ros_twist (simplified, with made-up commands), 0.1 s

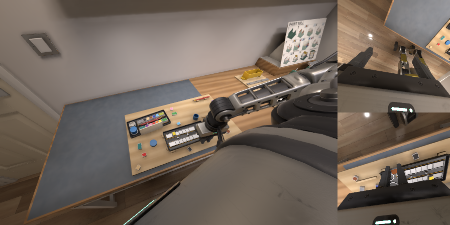R 202 -310 64, 0 0 -100, 34 94 0, 18. L 300 300 321, 0 0 -100, 0 -100 0, 110. Base. Head -34 50. Camera 104 -43 533, 53 -36 -77, -56 -83 0

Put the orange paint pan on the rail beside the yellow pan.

right_twist: {linear: {x: 0.053, y: 0.028, z: 0.000}, angular: {x: 0.00, y: 0.00, z: 0.74}}
right_gripper: {position: 0.000}
left_twist: {linear: {x: 0.000, y: 0.000, z: 0.000}, angular: {x: 0.00, y: 0.00, z: 0.00}}
left_gripper: {position: 0.110}
cmd_vel: {linear: {x: 0.000, y: 0.000}, angular: {z: 0.00}}
head: {pan: 0.00, tilt: 0.00}
